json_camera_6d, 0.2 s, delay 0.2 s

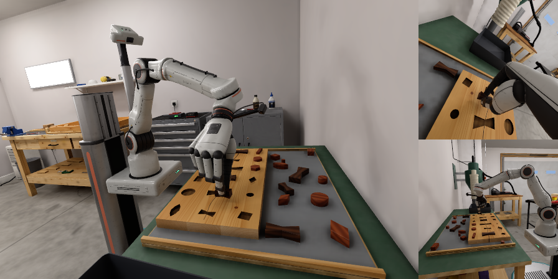R 38 134 588, 9 97 21, -46 23 -86, 0, tips 22 51 176, 23 78 178, 9 64 89, -14 61 80, -31 59 72. Base. Camera 369, -10 -96 -25
{"arm": {"position": [0.038, 0.134, 0.588], "rotation": [0.882, 0.015, -0.471, -0.462, 0.226, -0.858], "gripper": 0.000, "thumb": [0.022, 0.051, 0.176], "index": [0.023, 0.078, 0.178], "middle": [0.009, 0.064, 0.089], "ring": [-0.014, 0.061, 0.080], "little": [-0.031, 0.059, 0.072]}, "base": [0.000, 0.000, 0.000]}

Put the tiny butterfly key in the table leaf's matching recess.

{"arm": {"position": [-0.009, 0.163, 0.555], "rotation": [0.874, 0.021, -0.485, -0.478, 0.217, -0.851], "gripper": 0.000, "thumb": [0.023, 0.063, 0.173], "index": [0.025, 0.066, 0.174], "middle": [0.009, 0.064, 0.089], "ring": [-0.014, 0.061, 0.079], "little": [-0.030, 0.059, 0.072]}, "base": [0.000, 0.000, 0.000]}
